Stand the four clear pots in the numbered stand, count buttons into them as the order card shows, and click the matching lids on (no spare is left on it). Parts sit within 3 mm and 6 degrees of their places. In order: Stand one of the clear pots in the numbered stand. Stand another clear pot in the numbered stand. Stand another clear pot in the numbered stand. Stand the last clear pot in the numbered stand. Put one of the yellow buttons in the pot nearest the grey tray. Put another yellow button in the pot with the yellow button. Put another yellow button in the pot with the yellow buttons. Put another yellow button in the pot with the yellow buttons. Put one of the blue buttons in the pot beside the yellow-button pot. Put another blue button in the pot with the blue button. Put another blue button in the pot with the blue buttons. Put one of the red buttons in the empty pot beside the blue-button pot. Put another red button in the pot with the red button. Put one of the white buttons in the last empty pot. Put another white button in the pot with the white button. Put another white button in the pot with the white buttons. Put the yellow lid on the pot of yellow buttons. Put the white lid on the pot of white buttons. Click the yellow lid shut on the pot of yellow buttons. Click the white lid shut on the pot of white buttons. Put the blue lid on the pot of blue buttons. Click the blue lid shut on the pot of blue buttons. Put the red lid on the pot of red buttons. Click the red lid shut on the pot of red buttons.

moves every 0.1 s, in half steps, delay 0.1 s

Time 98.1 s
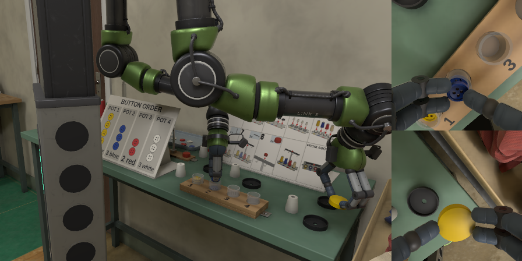C516 R580586409501600496531496405033t500473629i512524631m488524630e499519403 L515598460501600504496504400012t500515629i512486630m488486630e436519503

L497506500t500501500i500499500m500499500
Lt500502500i500498500m500498500
Lt500504500i500496500m500496500
L497494500t500504500i500495500m500495500
L496488505t500504500
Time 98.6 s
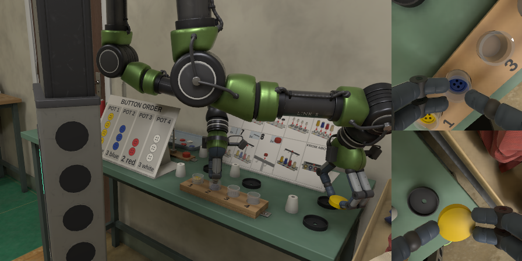C516 R580586409502600496531496405033t500473629i512524631m488524630e499519403 L514598460501600504496504400019t500519629i512483631m488483631e436519503

L493482528500498500500m500497500
L488480557500496500500t500501501
L480480596500494500500
L474482630500490500500
L469488653502486501500
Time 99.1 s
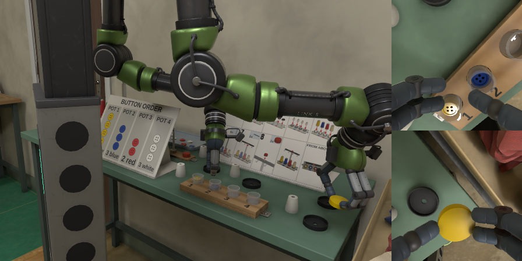C516 R580586409501600496531496405033t500473629i512524631m488524630e499519403 L512595473500600504499504400023t500521630i512480631m488480631e429518503

L466492664502484501500
L464496670502484501500
L464498670502484501500
L458502670503484502500
L456502669503484502500
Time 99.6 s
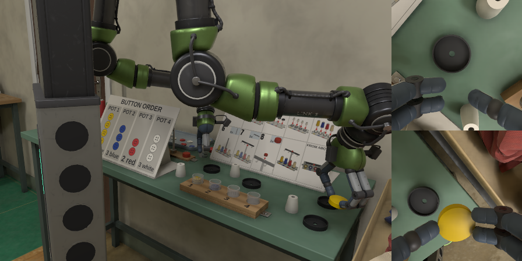C516 R580586409502600496531496405033t500473629i512524631m488524630e499519403 L506594507499600503511503401023t500521630i512480631m488480631e425517496

L454504669504484501500
L451504670503484500500
L450506671504484501500
L449508669503484502500
L450510661503484502500
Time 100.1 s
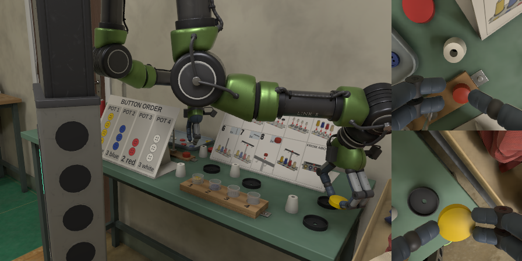C516 R580586409502600496531496405033t500473629i512524631m488524630e499519403 L496595541499600503522503402023t500521630i512480631m488480631e436519496

L453514651502486501500
L459522628502488501500
L465526603502490501500
L478520564
L487510533
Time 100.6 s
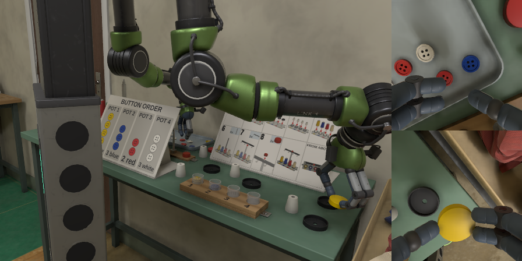C516 R580586409502600496531496405033t500473629i512524631m488524630e499519403 L489599566499600503530503405023t500521630i512480631m488480631e445519508

hold
hold
hold
hold
L498514499503500500500
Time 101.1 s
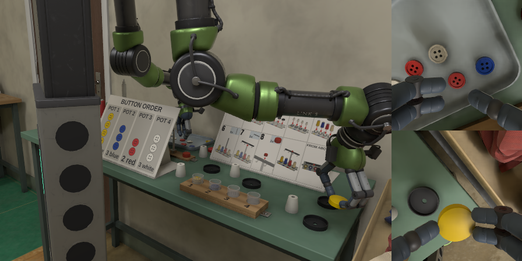C516 R580586409502600496531496405033t500473629i512524631m488524630e499519403 L488600568498600504530504405023t500521630i512480631m488480631e445519509

L497530498
L495538496
L497536498
L498528499
L498522499t500495500i500504500m500504500
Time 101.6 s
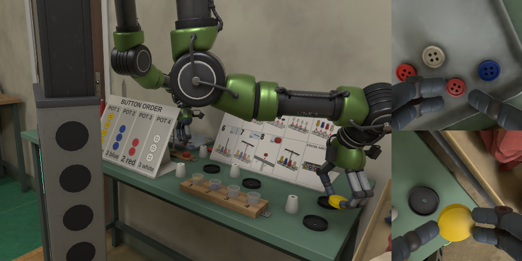C516 R580586409502600496531496405033t500473629i512524631m488524630e499519403 L488606567499600505530505405023t500521630i512480631m488480631e446518510

L498514499i500505500m500505500
Lt500495500i500505500m500505500
L497504500t500495500i500505500m500505500
Lt500499500i500501500m500501500
Lt500498498i500502498m500502498
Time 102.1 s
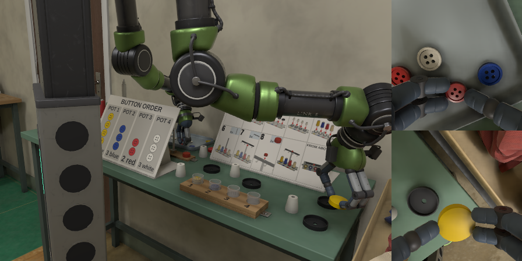C516 R580586408502600496531496405033t500473629i512524631m488524630e499519403 L488608567499600505530505405015t500516630i512484631m488484631e446518511

Lt500496497i500503497m500503497
L497500500t500495497i500504497m500504497
L497494500i500504498m500504498
L497486500t500498500i500502499m500502499
L498478496t500498500
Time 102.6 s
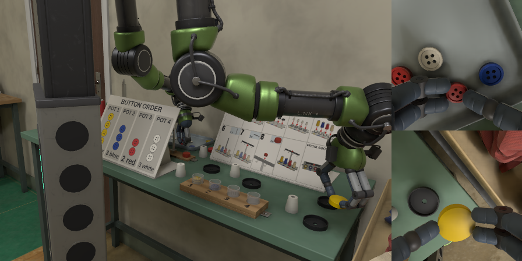C516 R580586409502600496531496405033t500473629i512524631m488524630e499519403 L488607567499600505530505405013t500515628i512485630m488485630e446518511

L505464481t500497499i500502499m500502499
L512452456t500496498i500503499m500503499
L524444420t500495498
L533442386
L544456359m500504499
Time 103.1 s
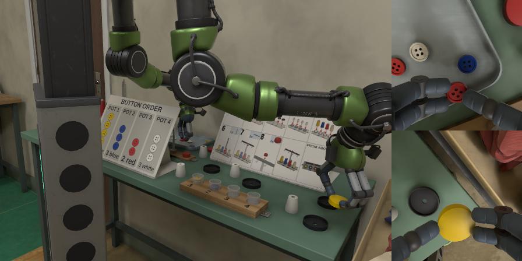C516 R580586409502600496531495405033t500473629i512524631m488524630e499519403 L492597554498600505530506405012t500514629i512485630m488485630e441519501

L549472343500500500500
L553486335
L554494334
L554498334498502499500
L554498334
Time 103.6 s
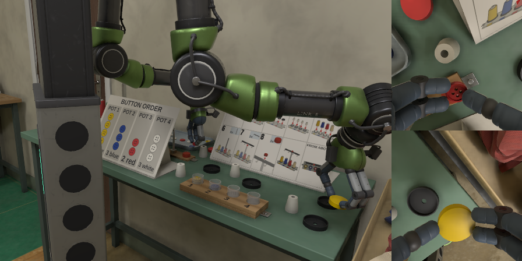C516 R580586409501600496531496405033t500473629i512524631m488524630e499519403 L503595524497600506530507405012t500514629i512485630m488485631e428518493

L554498334
L552498333
L554500331
L554502331
L552506330
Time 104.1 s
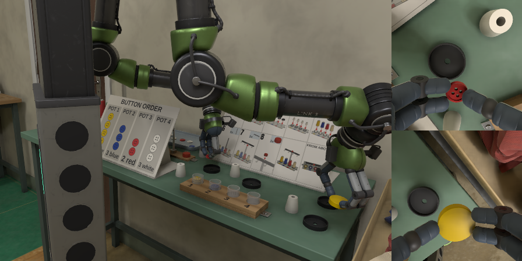C516 R580586409502600496531496405033t500473629i512524631m488524630e499519403 L514594491497600507529507405012t500514629i512485630m488485631e426518501

L552508330
L549510337
L547512346
L538514370497498498500
L530514394
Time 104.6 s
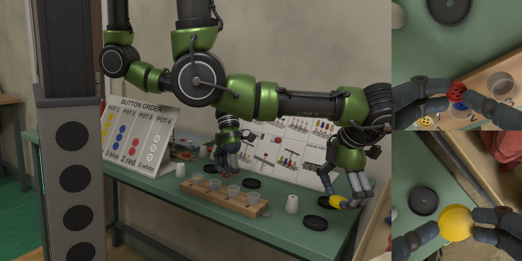C516 R580586409502600496531496405033t500473629i512524631m488524630e499519403 L524597459498600507529507405012t500514629i512485630m488485631e441519501

L517510432
L510504465
hold
Lt500495496i500503499
hold
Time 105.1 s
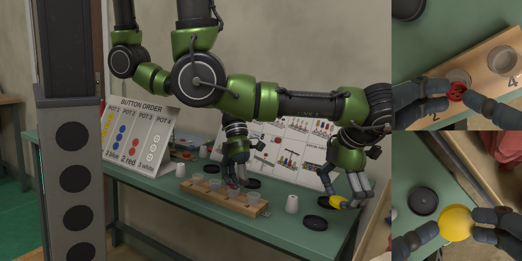C516 R580586409502600496531496405033t500473629i512524631m488524630e499519403 L527598450498600506530506405012t500514629i512485630m488485631e446519499

hold
L499500502
Lt500496498i500503499m500503498
L499502502t500499500i500501500m500501500
Lt500501500i500499500m500499500
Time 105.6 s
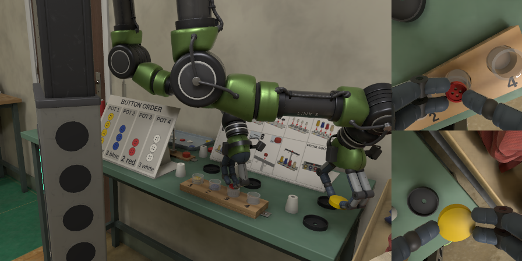C516 R580586408501600496531496405033t500473629i512524631m488524630e499519403 L527598451498600505530506405012t500514628i512485631m488485631e446519499

Lt500502500i500498500m500498500
Lt500504500i500496500m500496500
L499494502t500505501i500496500m500496500
L496488505
L489482527t500503501
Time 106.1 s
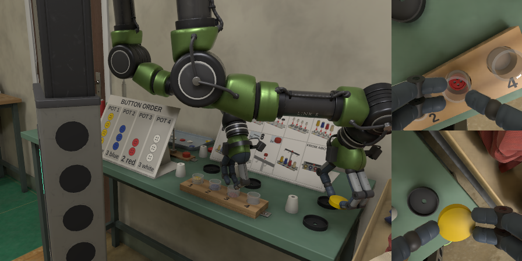C516 R580586409501600496531496405033t500473629i512524631m488524630e499519403 L527598451498600505530506405021t500519628i512481631m488481631e446519499

L481480556t500502501
L469482595
L460488626
L452494648499498502500
L447498659
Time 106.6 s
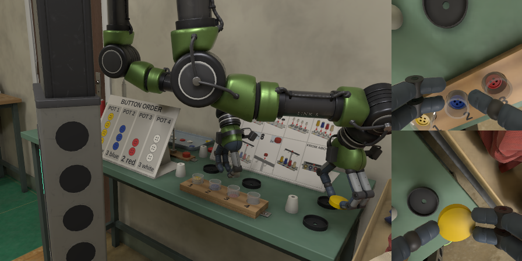C516 R580586409501600496531496405033t500473629i512524631m488524630e499519403 L522595470498600505530505405023t500521629i512480631m488480631e435519503

L444500662500498500500
L443502664
Ri500496498m500496499 L443502664503496500500
L443502664
L443502664503496500500
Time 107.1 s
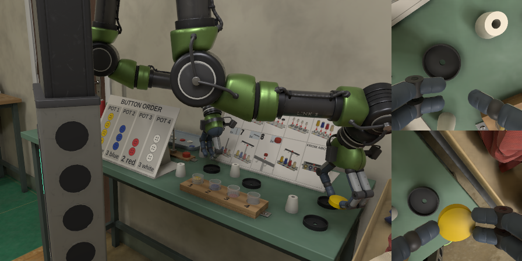C516 R580586409502600496531496405033t500474629i512524631m488524631e499519403 L511595503499600504532504405023t500521629i512480631m488480631e425517497

L440502664502496501500
L440502664502496501500
L442502665502496501500
L445504668502496501500
L448504667502496501500
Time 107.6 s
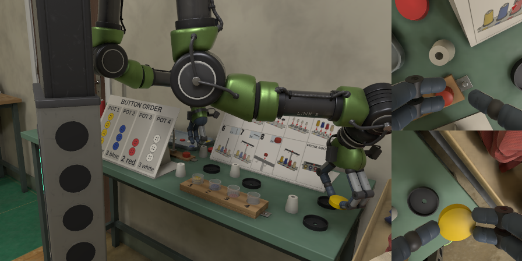C516 R580586409502600496531496405033t500474629i512524631m488524631e499519403 L500596536499600503535503406023t500521629i512480631m488480631e433518494

L451506670503496502500
L452506668503496502500
L451508663
L454512652500496503500
L460518629
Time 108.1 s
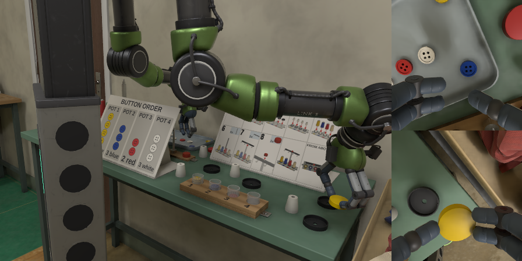C516 R580586409502600496531496405033t500474629i512524631m488524631e499519403 L490598570499600503538503407023t500521629i512480631m488480631e446518510

L468520602
L479516562
hold
L495502509
hold
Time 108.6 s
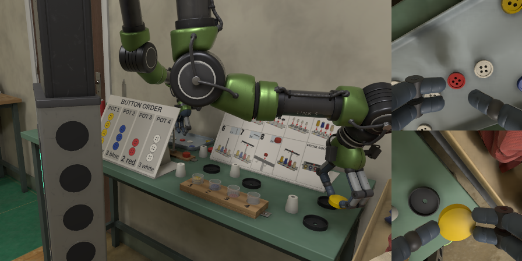C516 R580586409502600496531496405033t500474629i512524631m488524631e499519403 L486601583498600503538503408023t500521629i512480631m488480631e449516522

hold
hold
L498512499503500500500
L500524497
L498534496
